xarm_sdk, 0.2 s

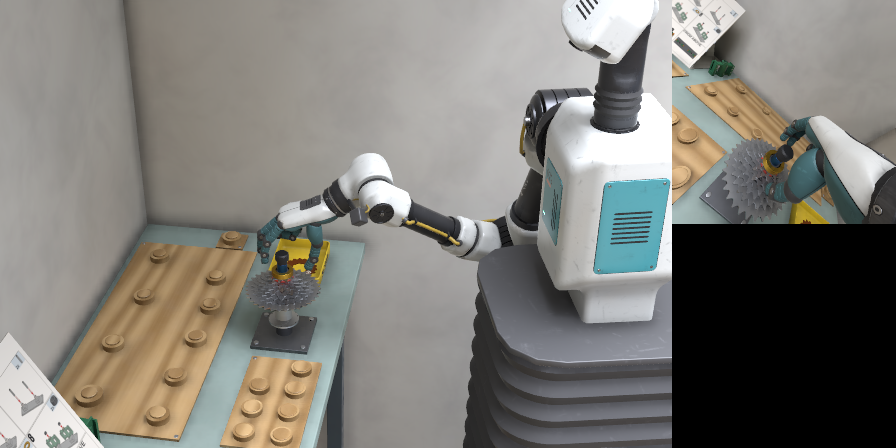R 466 -296 167, 26 -1 -97, 96 -5 26, 67, tips 14 6 124, 24 88 125, 7 87 126, -10 41 66, -21 39 60. Base. Camera 495 1291 1208, -6 -85 -52, -100 7 0
arm.set_servo_cartesian([466.1, -296.2, 167.4, 164.9, 0.0, 87.2])
arm.set_gripper_position(589)
arm.move_thumb(14.5, 5.9, 124.5)
arm.move_index(23.7, 87.7, 125.1)
arm.move_middle(6.6, 87.1, 125.7)
arm.move_ring(-9.9, 40.6, 66.2)
arm.move_little(-21.4, 38.9, 59.6)
base.move(0.0, 0.0, 0.0)

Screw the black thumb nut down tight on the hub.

arm.set_servo_cartesian([468.2, -297.3, 168.9, 167.9, 0.3, 90.7])
arm.set_gripper_position(412)
arm.move_thumb(15.4, 16.9, 124.5)
arm.move_index(23.7, 74.7, 125.1)
arm.move_middle(6.6, 75.1, 125.7)
arm.move_ring(-9.9, 40.6, 66.3)
arm.move_little(-21.2, 38.9, 59.8)
base.move(0.1, 0.0, 0.0)
